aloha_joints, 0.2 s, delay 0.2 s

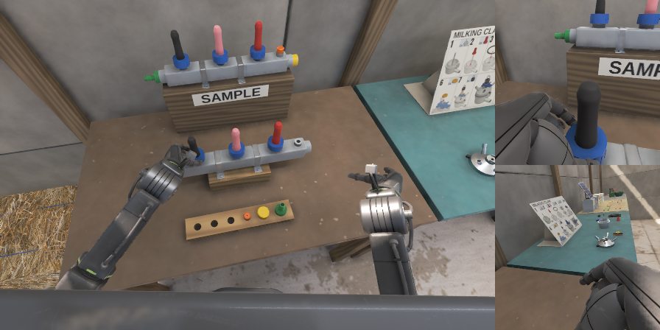R joints -21 11 2 131 -25 -64 103, 430 -310 186, 73 16 -67, 21 -98 0, 60, tips 13 -11 103, 13 88 104, 5 37 62, -9 34 55, -18 32 51. L joints 0 26 -25 115 -7 -58 93, 502 161 143, 43 -49 -76, -75 -66 -1, 25, tips 14 -15 104, 13 -67 105, 5 -37 55, -8 -34 49, -18 -33 45. Torso joints 855. Base. Head 1 58. Camera 119 2 711, 53 1 -85, 1 -100 0
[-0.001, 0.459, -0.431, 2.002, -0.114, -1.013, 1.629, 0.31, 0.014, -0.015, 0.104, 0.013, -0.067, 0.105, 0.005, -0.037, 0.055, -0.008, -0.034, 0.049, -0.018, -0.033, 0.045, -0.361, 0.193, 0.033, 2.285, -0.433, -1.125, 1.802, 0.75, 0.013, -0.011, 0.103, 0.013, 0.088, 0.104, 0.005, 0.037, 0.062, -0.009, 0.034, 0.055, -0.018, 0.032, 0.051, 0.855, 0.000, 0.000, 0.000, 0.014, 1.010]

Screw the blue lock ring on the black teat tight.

[0.122, 0.698, -0.540, 1.926, 0.311, -0.780, 1.369, 0.12, 0.016, -0.051, 0.090, 0.017, -0.030, 0.092, 0.005, -0.038, 0.053, -0.009, -0.035, 0.047, -0.018, -0.034, 0.044, -0.358, 0.194, 0.033, 2.284, -0.431, -1.128, 1.801, 0.74, 0.013, -0.010, 0.103, 0.013, 0.089, 0.104, 0.005, 0.036, 0.062, -0.009, 0.034, 0.055, -0.018, 0.032, 0.051, 0.854, 0.000, 0.000, 0.000, 0.014, 1.010]
